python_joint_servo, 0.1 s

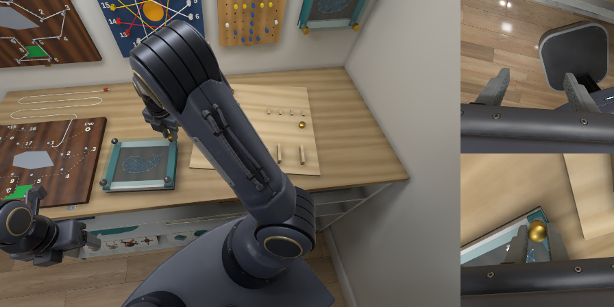R joints -36 51 -41 90 14 50 53, 514 -141 75, 0 0 -100, -83 -55 0, 24. L joints -3 9 6 131 -29 47 10, 311 200 121, 0 0 -100, -35 -94 0, 72. Torso joints 512. Base. Head -36 58. Camera 28 -40 691, 43 -31 -85, -59 -81 0
right.servo_j([-0.631, 0.885, -0.720, 1.575, 0.246, 0.879, 0.933])
right.gripper.move(0.024)
left.servo_j([-0.051, 0.153, 0.102, 2.292, -0.508, 0.819, 0.169])
left.gripper.move(0.072)
torso.move(0.512)
base.move(0.000, 0.000, 0.000)
head.move(-0.627, 1.015)

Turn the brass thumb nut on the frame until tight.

right.servo_j([-0.694, 0.933, -0.833, 1.578, 0.372, 0.899, 1.330])
right.gripper.move(0.011)
left.servo_j([-0.051, 0.152, 0.102, 2.292, -0.507, 0.819, 0.168])
head.move(-0.625, 1.015)
